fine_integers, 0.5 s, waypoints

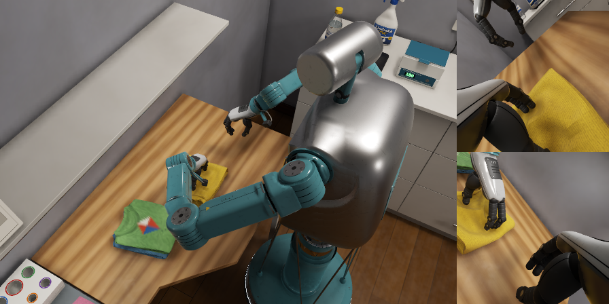R 396 -97 103, 0 0 -100, 96 27 0, 29, tips 15 25 124, 21 69 125, 4 69 125. L 447 95 21, 0 -3 -100, -14 99 -3, 78, tips 15 -1 124, 21 -93 126, 4 -95 125. Base. Camera -48 888 1272, 28 -58 -76, -88 -48 4
39640,-9674,10326,19039,24980,-58,2944,1462,2473,12420,2075,6916,12510,408,6917,12493,44721,9540,2096,-2270,31306,-413,7782,1465,-76,12444,2068,-9251,12577,389,-9467,12534,0,0,0

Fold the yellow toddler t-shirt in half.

39658,-9677,10317,19005,24993,-90,2950,1475,2448,12423,2072,6921,12507,410,6923,12489,44273,9560,1883,-5253,30963,-336,7782,1495,-95,12439,2063,-9287,12576,373,-9403,12545,6,-1,0
